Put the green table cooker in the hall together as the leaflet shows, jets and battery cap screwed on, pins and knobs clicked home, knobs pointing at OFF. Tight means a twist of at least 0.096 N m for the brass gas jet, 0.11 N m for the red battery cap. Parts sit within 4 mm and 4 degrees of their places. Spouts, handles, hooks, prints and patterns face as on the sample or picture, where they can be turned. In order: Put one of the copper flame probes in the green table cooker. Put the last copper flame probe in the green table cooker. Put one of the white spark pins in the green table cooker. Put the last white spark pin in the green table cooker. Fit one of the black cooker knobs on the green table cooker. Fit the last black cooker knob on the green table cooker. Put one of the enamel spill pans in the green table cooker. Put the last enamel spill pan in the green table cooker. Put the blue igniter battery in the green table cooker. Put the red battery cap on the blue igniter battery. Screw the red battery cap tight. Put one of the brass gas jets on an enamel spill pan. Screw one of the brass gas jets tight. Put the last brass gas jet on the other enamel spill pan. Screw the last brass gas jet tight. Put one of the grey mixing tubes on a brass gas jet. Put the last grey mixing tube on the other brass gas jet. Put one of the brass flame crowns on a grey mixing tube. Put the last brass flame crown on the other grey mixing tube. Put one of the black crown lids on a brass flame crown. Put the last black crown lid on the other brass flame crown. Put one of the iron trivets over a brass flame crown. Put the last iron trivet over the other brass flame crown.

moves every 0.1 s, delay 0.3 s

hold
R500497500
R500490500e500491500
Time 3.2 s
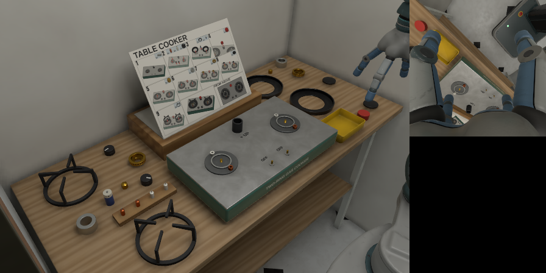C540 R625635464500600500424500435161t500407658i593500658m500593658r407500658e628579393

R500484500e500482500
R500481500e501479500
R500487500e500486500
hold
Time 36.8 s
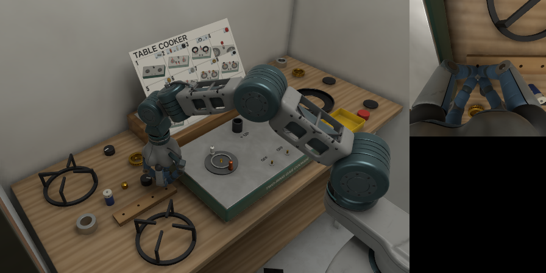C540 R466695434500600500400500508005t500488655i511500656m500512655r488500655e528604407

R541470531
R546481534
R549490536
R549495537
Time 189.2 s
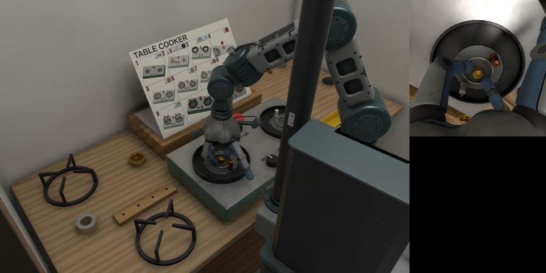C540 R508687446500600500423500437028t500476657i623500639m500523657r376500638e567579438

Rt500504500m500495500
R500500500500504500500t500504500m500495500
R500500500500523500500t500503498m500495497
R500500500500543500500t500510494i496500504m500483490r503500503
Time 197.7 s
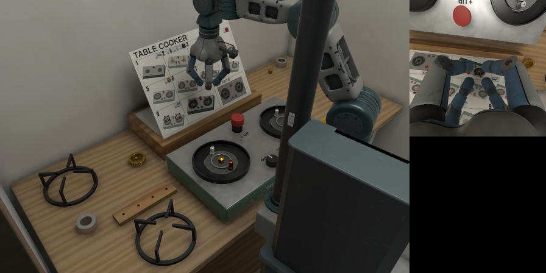C540 R499649495497600505400497497028t500477657i523500657m500524657r477500657e561582452

B550499477
B557498476
B560498477
B560498478
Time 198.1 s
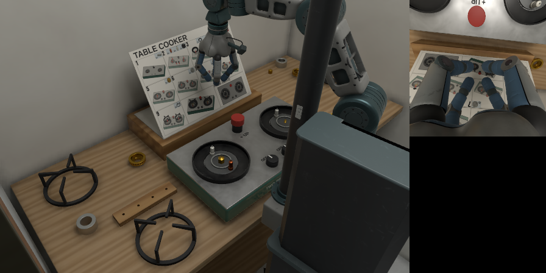C540 R509649505497600505400497499029t500477657i524500657m500524657r477500657e570582461

B557499481
B549499483
B539499485
B526499490
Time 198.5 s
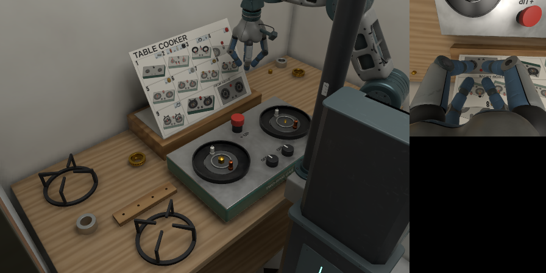C540 R533649526497600505400497506029t500477657i524500657m500524657r477500657e593582480

B513500497
B509500502
B518500506
B533500510
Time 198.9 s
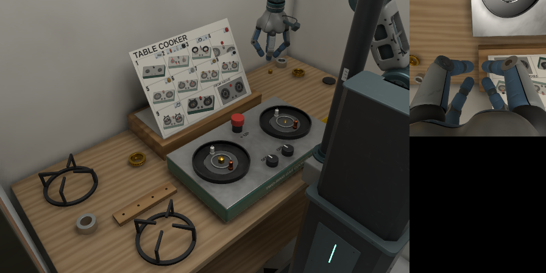C540 R555649544497600505401497511029t500477657i524500657m500524657r477500657e610582493

B546500512
B554500514
B556501515
B553501515
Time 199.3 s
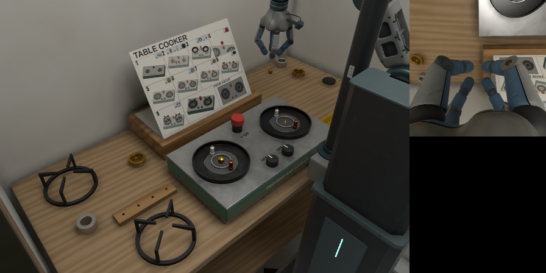C540 R558649547498600505401497510029t500477657i524500657m500524657r477500657e615582498

B546500511
B535500507
B520500505
hold
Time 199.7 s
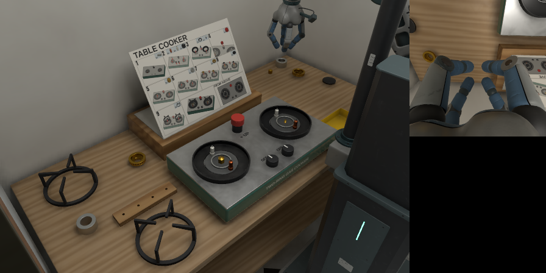C540 R572649561497600505400497505029t500477657i524500657m500524657r477500657e630582513

hold
hold
hold
hold
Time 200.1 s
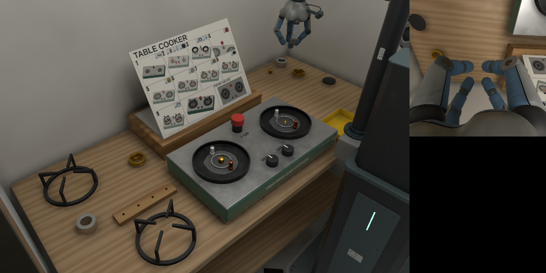C540 R577649567497600505400497504029t500477657i524500657m500524657r477500657e636582520

hold
R499508509 B500500500
R498518520501499500500
R496530534501499501500
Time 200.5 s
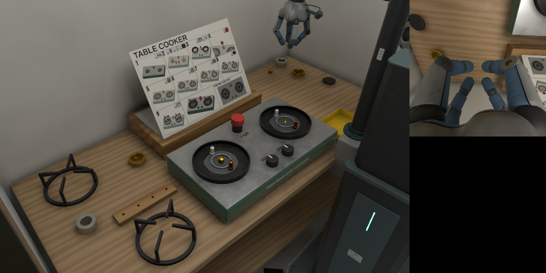C540 R577649567497600505400497504029t500477657i524500657m500524657r477500657e636582519

R495537542501499501500
R495542548502499501500
R494544550502498501500
R494544550502498501500
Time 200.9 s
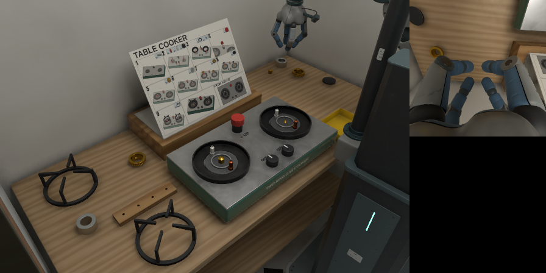C540 R576656574497600505400497503029t500477657i524500657m500524657r477500657e633586524

R495543550502499501500
R494543549503499502500
R494540546
R495532537502499501500
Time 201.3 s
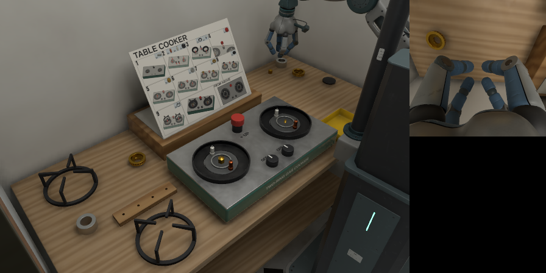C540 R574674594496600507400496500029t500477657i524500657m500524657r477500657e624600537

R497522526502499501500
R498511513
hold
hold
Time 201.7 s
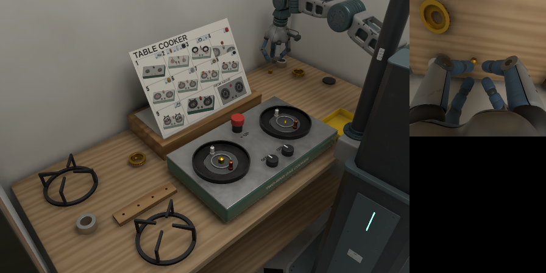C540 R572690613495600508400495499029t500477657i524500657m500524657r477500657e616621548

hold
R500507501
R501516501500501500500
R501524501
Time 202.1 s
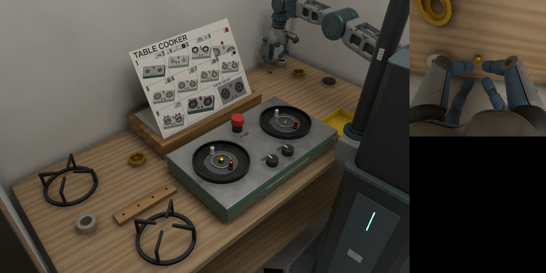C540 R571693616494599509400494498029t500477657i524500657m500524657r477500657e615626549

R501526501501501500500
R500524501
R500518500
R499510500500500500500
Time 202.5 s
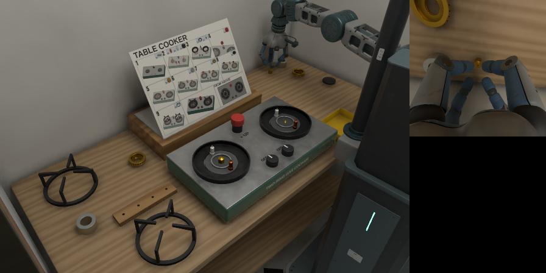C540 R571699616494599509400494499029t500477657i524500657m500524657r477500657e615629550

R500503500
hold
hold
hold
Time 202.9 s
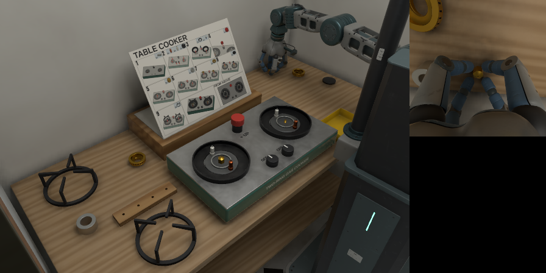C540 R571707617494599510400494500029t500477657i524500657m500524657r477500657e614632550

hold
Rt500509500i495500500m500490500r505500500
hold
Rt500504500i495500500m500495500
Ri495500500m500499500r505500500
Ri499500500r505500500
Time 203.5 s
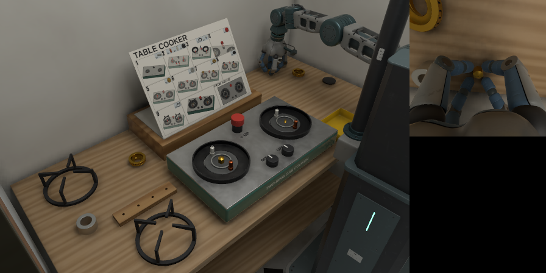C540 R571707617494599510400494500026t500478657i523500658m500523657r477500657e614632550

Rt500503499i496500498m500495498r503500499
Rt500507497i490500495m500489495r509500495
Rt500509496i486500493m500485493r512500493
R500499500
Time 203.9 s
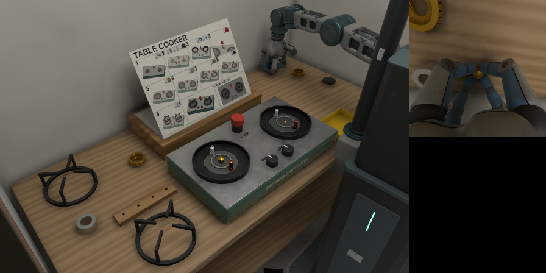C540 R571706617494599510400494500017t500482657i520500658m500518658r482500658e614632550

R500498500m500487493
R500494496
R500489490
R499484476m500488494
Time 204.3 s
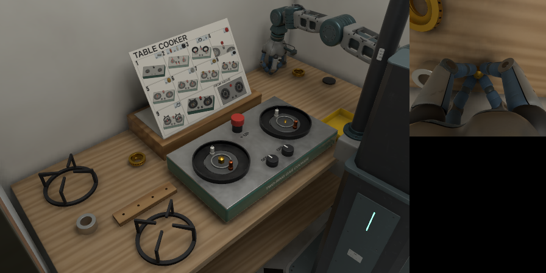C540 R571706617494599510400494500013t500484657i518500658m500516657r483500657e614632550

R498483458
R498483444500499500500t500508496i486500493m500487493e516451474
R499483439t500509496i484500492m500485492r513500493
R499483438499499500500t500510495i482500491m500483491r515500492
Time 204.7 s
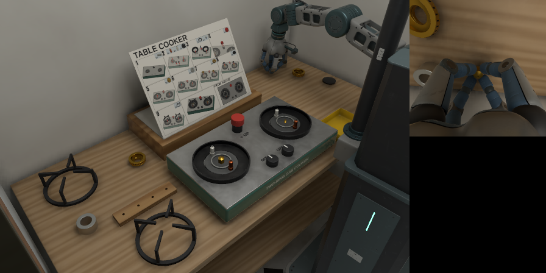C540 R571702610494599510400494500013t500484657i518500658m500516657r483500657e617623548

R498483437t500511494i482500490m500482490r516500491
R498483437499499499500
R498484437
R497484438499499499500
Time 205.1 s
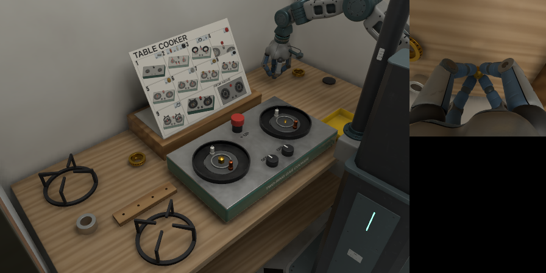C540 R570695585494599511400494499013t500484657i518500657m500516657r483500657e623604536

R498484438
R497483438498499499500
R497483438
R497484438499499500500
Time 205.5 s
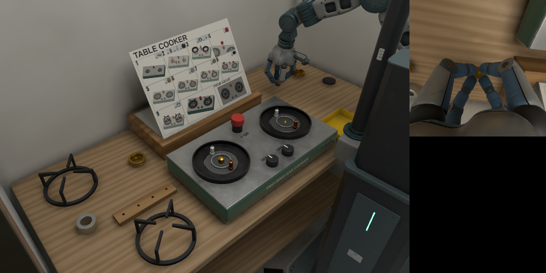C540 R569688560494599511400494498013t500485656i518500657m500516657r484500657e628591521

R497484438
R497483438499499499500
R497483438499499499500
R497484439
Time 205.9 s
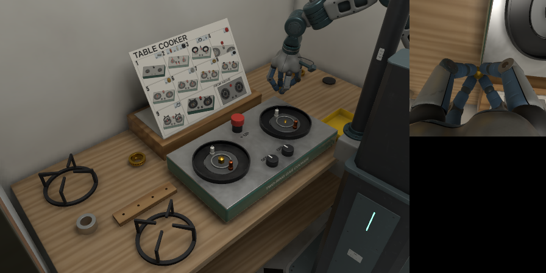C540 R568681534493599511400494497013t500485656i518500657m500516657r484500657e632584509

R498484442
R498487450499499499500
R499490463t500510495r515500492
R499494478
